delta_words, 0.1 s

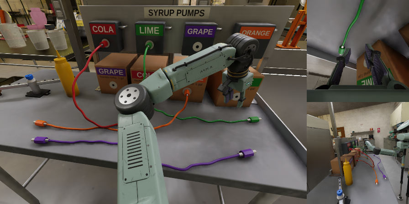R 343 335 488, 32 93 19, -50 0 87, 40. Camera 429, 0 57 82, 100 0 0

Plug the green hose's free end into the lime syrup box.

R right 33 down 6 near 13 cw 9
